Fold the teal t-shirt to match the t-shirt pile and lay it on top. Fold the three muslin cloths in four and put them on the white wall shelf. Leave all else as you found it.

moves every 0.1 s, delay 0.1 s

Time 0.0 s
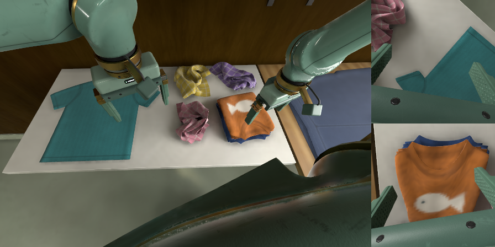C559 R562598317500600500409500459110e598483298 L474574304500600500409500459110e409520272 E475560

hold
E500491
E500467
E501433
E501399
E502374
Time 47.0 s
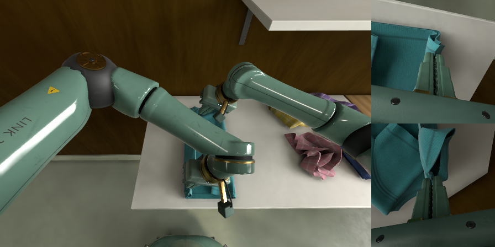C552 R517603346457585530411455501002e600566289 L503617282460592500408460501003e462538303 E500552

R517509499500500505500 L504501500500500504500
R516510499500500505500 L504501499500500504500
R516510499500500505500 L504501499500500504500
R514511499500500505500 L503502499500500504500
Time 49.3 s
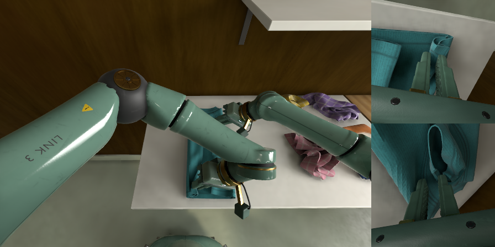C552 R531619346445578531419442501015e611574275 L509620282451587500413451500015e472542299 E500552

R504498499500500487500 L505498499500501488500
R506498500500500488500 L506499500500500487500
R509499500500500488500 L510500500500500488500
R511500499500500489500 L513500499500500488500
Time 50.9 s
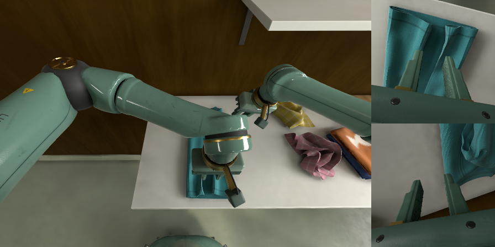C552 R552606343480593530402480496030e617560278 L517605286503600500400503501029e447541306 E500552

R512492495500492499500 L481489512500500496500
R512492494500492499503 L476490514500500495504
R511492494500492500500 L471491516500500495500e457500498
R511493493500492499500 L468491518500500496505e454501495
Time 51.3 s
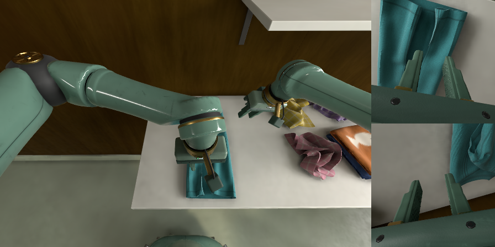C552 R557602341477593528403481484033e620557274 L508601292510599501401510501033e432540306 E500552

R511494493500492499500 L463492519500500496500
R511495493500492499500 L459493520500500496500
R511496492500492499500 L455495522499500496500
R510497492500493499503 L455496523500500496500
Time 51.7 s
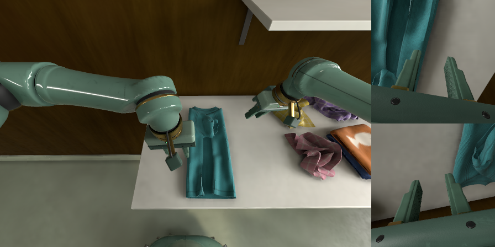C552 R561600338475594525405482473033e624555271 L491598300517599500401517501034e410539301 E500552

R508498493500494500500 L461498520500500497500
R506499494500496500500 L470499514500500498500
L484500508
L494500502
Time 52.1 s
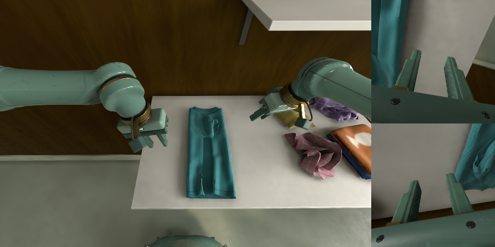C552 R564600336474594524407483467036e626555268 L479597307521598500402521501034e396539293 E500552

hold
hold
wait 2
B500496500
B500485499
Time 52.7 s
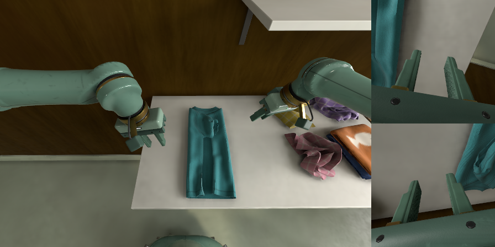C552 R564600336474594524407483467036e626555268 L479598307520598500402520501034e397539293 E500552

B500472499
B500461499
B500457500
B500461500
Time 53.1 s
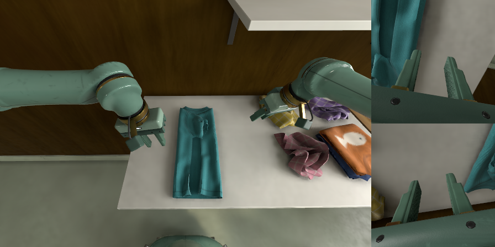C552 R564600336474594524407483467036e625555268 L478597307520598500402520501034e396539293 E500552

B500471500
B500486500
hold
hold
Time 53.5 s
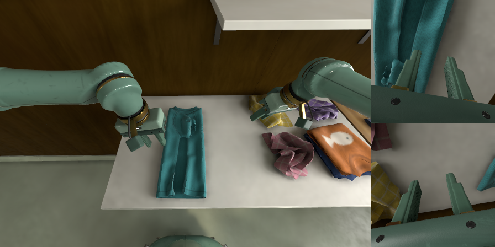C552 R564600336474594524407483467036e625555268 L479598307520598500402520501034e396539293 E500552

hold
hold
hold
hold
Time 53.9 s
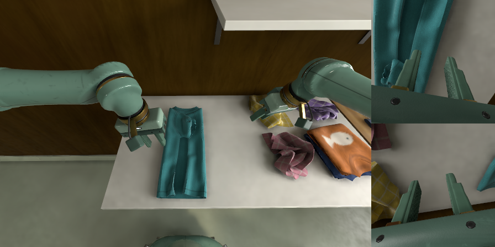C552 R564600336474594524407483467036e625555268 L479598307520598500402520501034e396539293 E500552

hold
L501499499
L501499496498499499500
L502499492496498498500
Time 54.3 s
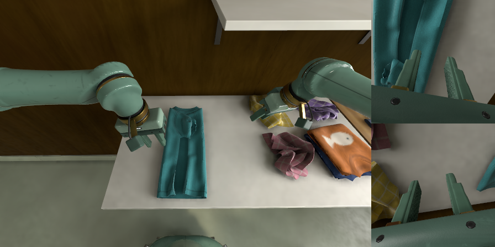C552 R564600336474594524407483467036e626555268 L479597306521598499402521500034e396539293 E500552

L504499489493498496500e497502498
L506499485491497495500e498501498
L507497482489495495500e497502498
L509495479487494494500e497504498
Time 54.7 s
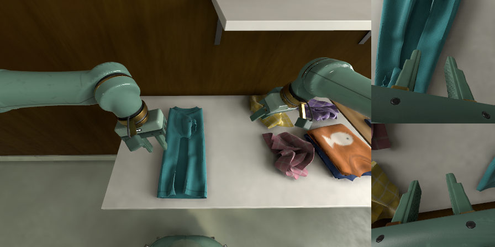C552 R564600336474594524407483467036e626555268 L481597300527596489404526493034e395540293 E500552

L511493476484494492500e496505497
L513490474482492491500e495505496
L514486473480491490500e494505495
L515482473477489489500e493506494
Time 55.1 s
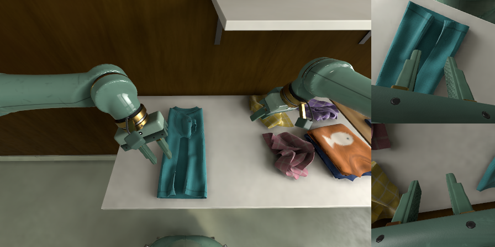C552 R564600336474594524407483467036e626555268 L486593290540587470409533475034e394542291 E500552

L516478474475488489500e493507494
L517473475473486489500e492507493
L518467478471485489500e493507493
L518462483468484489500e492508493
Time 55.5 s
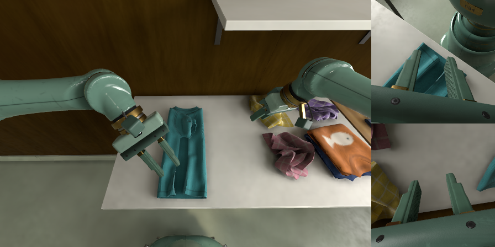C552 R564600336474594524407483467036e626555268 L493582280559564451422530446034e391544289 E500552

L518459489466483489500e492509492
L516456496464482489500e491509491
L514454504463481490500e491508490
L512454513461479491500e491509490
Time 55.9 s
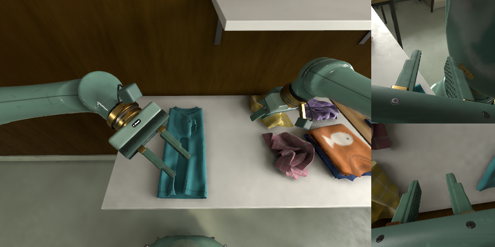C552 R564600336474594524407483467036e626555268 L500564278579527445442505419034e387547286 E500552

L511455523459478491500e491508490
L509459536459477492500e492508491
L507465551459474494500e494507492
L504474564458471496500e495506493
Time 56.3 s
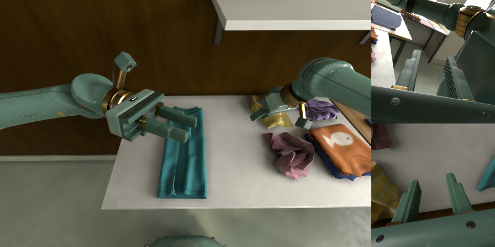C552 R564600336474594524407483467036e626555268 L504547292595493469469459414034e385549282 E500552

L500484574457469497500e496504495
L494496580457468499500e498504497
L487510583456467501500e499503498
L479522581456467503500
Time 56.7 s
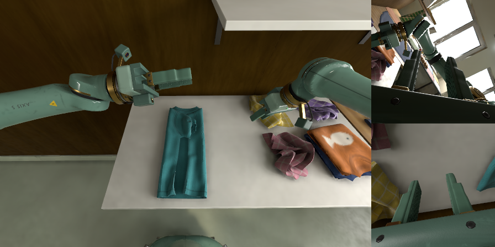C552 R564600336474594524407483467036e626555268 L502545324598489519500415448034e384550281 E500552

L473531573458468505500
L468537563460469506500e502503502
L466541550461471507500e502504502
L464544537462473507500e503502503
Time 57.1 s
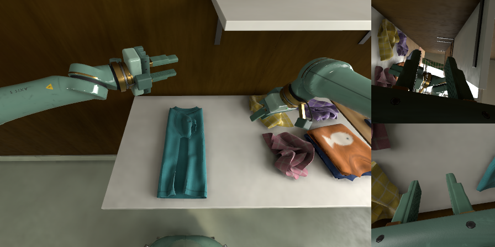C552 R564600336474594524407483467036e626555268 L490560351581519556518402508034e384550282 E500552

L463543525463475507500e503500503
L463542513465477507500e503499503
L465540503466480507500e503499503
L468536495468482507500e503499503
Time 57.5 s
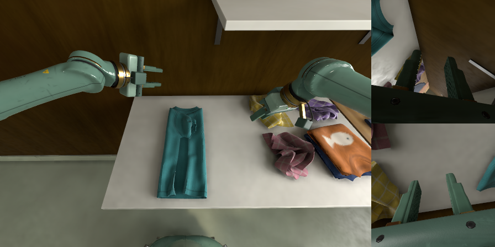C552 R564600336474594524407483467036e626555268 L476578358558556559515421560034e385550283 E500552

L471530489470485508500e504498504
L474525484472487508500e504498504
L477520481475489507500e503498504
L479516480477491507500e503499503
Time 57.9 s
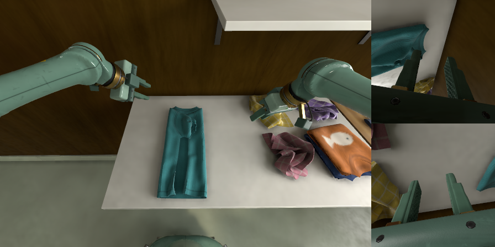C552 R564600336474594524407483467036e626555268 L465589352541581541507452588034e386550284 E500552

L481513480480493507500e503499503
L484509481482495506500e503498503
L486506482484496505500e502499503
L488503485487497505500e502499502
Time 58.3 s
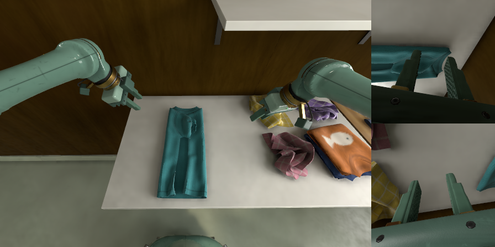C552 R564600336474594524407483467036e626555268 L458593344532592521502477597034e387549285 E500552

L490502487490497504500e502499502
L492501489492498503500e502499502
L494500492493499503500e502500502
L496499495
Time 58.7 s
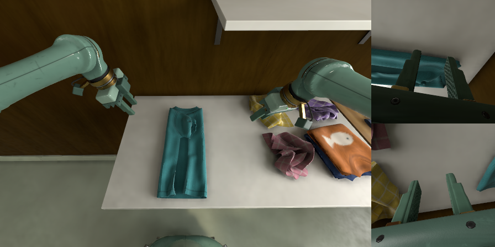C552 R564600336474594524407483467036e626555268 L454594340527596510500489599034e387549285 E500552

L499499497498500501500
hold
hold
R493501500500497499500 L500501500
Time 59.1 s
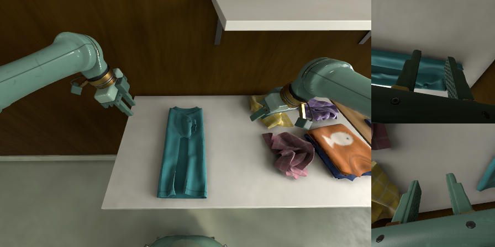C552 R564600336474594524407483467036e626555268 L454594339526596508500491600034e388549285 E500552

R485503500501493498497 L500501501
R475505500501489497500 L500502503
R469507500502486496500 L500502504499500500500
R466508500502485496500 L500502504
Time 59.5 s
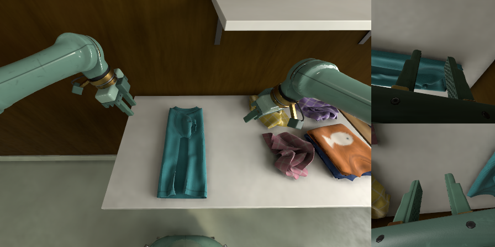C552 R557602336475594522411486457033e623556272 L454594340526596508501491600034e388549286 E500552

R466507500502484496500 L500501503500499501497
R467506501502484496500 L499501503500499501500
R467506501501484496497 L500501504
R468506501501485496500 L500502504
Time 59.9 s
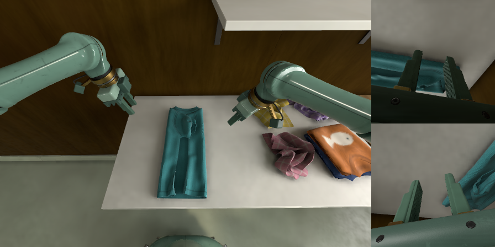C552 R541605337476595518424493435033e611561283 L454595342525597507500492600031e390550287 E500552

R468506501502485496500 L500502504499500501500
R469505501502484496500 L500502503
R469504502502484496500 L500501504
R468504503501484497500 L500501504
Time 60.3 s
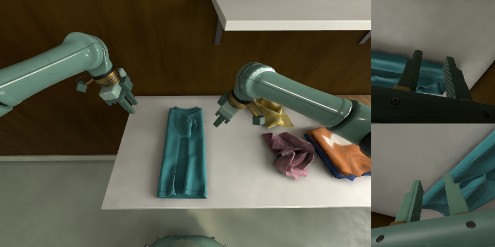C552 R528608338478596515441499419030e601563290 L454596344524597506500493600031e391550288 E500552

R467504503501484498500 L500501504
R466503504500484499500 L500501503
R465502506500484499500 L500501503499500501500
R464502507500484499500 L500501504
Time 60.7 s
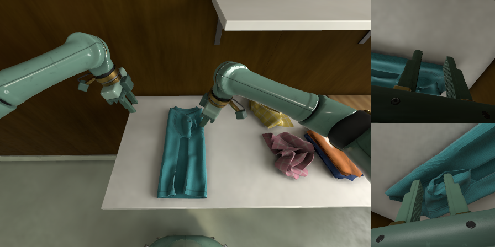C552 R514609340478597509461500408030e587564297 L454597346524597506500494600031e392550289 E500552

R465502507500484499497 L500501504
R469502506500484499497 L500500504
R473502506500485499500 L500500504
R480503505500485499500 L501501504500500501500
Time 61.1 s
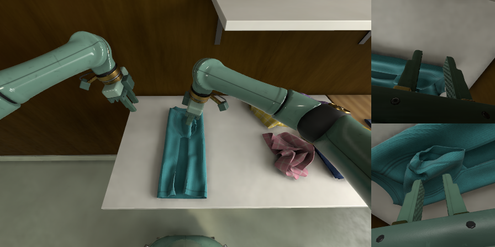C552 R500611342478598503483499401027e573564301 L454598348523597505500494600031e394550290 E500552

R486504504501485499500 L500502505
R492508502501489499500 L500502505499500501500
R497512500501494499500 L501502506
R500516499500498500500 L503503507499500501500
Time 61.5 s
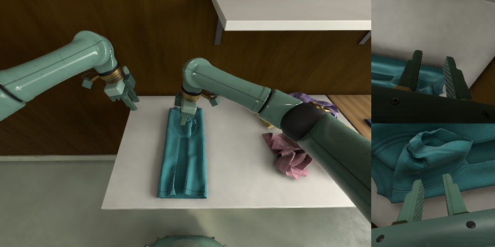C552 R496614344480598500500500400027e567565301 L454599350522597504500496600031e396550292 E500552

R501518499 L503504508
R501513500 L503503507499500501500
R501507499 L503503505
R505502499 L504502504500500501500
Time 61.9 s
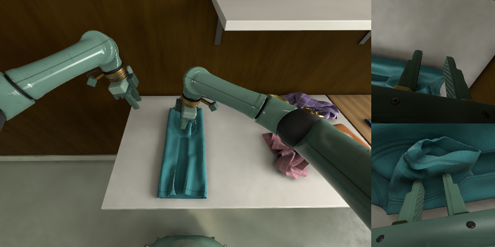C552 R497620343479598500500499400027e566568300 L455600353521598503500497600031e400551294 E500552

R509500499 L505503504
R513499500 L505502504
R516500500 L505502503
R517500499 L506502503500500501500
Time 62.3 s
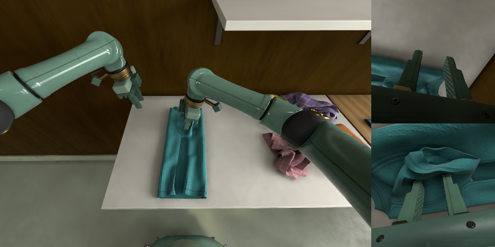C552 R501620344479598500500500400027e571568299 L457602355520598503500497600031e403551296 E500552

R518499499 L506502503
R519499499 L507502503
R518500499 L508503503499500500500
R516500499 L508503504
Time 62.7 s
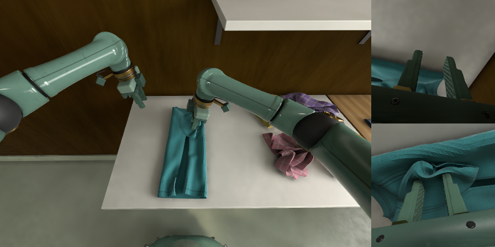C552 R509620343479598500500500400027e577569298 L460603356520598502500498600031e406552297 E500552

R514499500 L510504505
R511497502500500499500 L513505506500500501500
R510494504500500498500 L517506507500500502500
R509491508500500497500 L521507509500500502500
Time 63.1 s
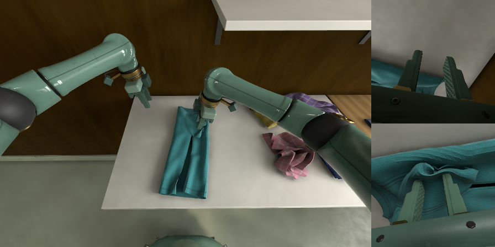C552 R514619344480598500500500400027e580568297 L466605359518598501500499600031e413552300 E500552

R508488512500500497503 L525509509499500502500
R506488515500500498500 L526510509
R505490517500500498500 L526510508500500501500
R502495519 L524511506
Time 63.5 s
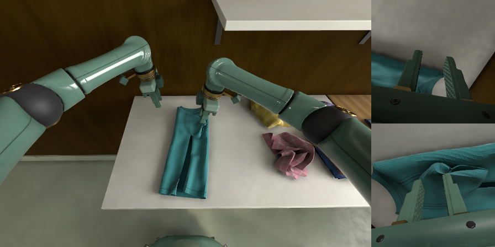C552 R517615350483599500500499400027e578564300 L476609363516599499500501600031e426553303 E500552

R499499521 L521512504
R497502524501500499500 L518512504
R495504526 L517512503
R495505523 L514510502
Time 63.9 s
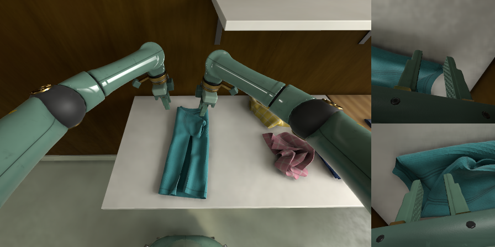C552 R516616360484599499500499400030e568561302 L484615365516599499500501600031e436555304 E500552

R496504518 L509507501
R497501510 L505503500
L502501499
hold
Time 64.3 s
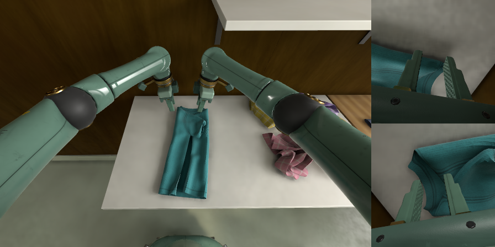C552 R514617365484599500500500400030e561559303 L487617365516599500500500600031e440556304 E500552

hold
R500500500 L500499500500500501500
hold
R500498497500500501510 L501497497500500500509
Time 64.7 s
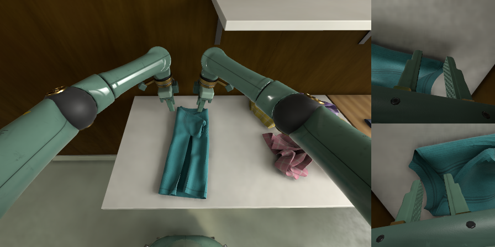C552 R514617365484599500500500400030e561560303 L487617365515599500500500600031e440556304 E500552

R501495492500501502500 L502495493500500498500
R503492486500502503529 L504492488500501496520
R504490480500503505500 L507489483500503495500
R503490476500503506519 L509489479500503495520
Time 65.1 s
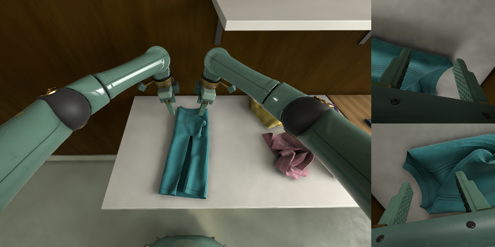C552 R515614360480598501497500400061e570562302 L489614361520598500502500600060e434557304 E500552

R502493475500503506500 L510492477500503495500
R501495473500503506512 L511496475499503494512
R500499470499503506500 L513499472499504494500e483505496
R499501469499503506511 L515501471499504495511
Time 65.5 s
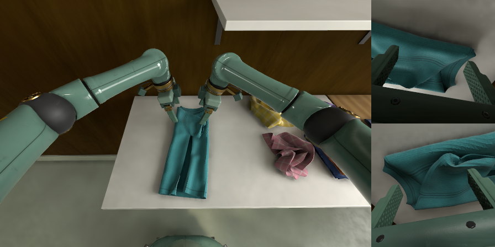C552 R516612349473596503493501400092e583566297 L493612351527596498507500600092e425559302 E500552

R498503470500503505500 L514502473499503495500
R498504477500502504505 L511504479499503495505
R499505487500502503500 L506505488
R500508495499501502500 L503508496500502498500
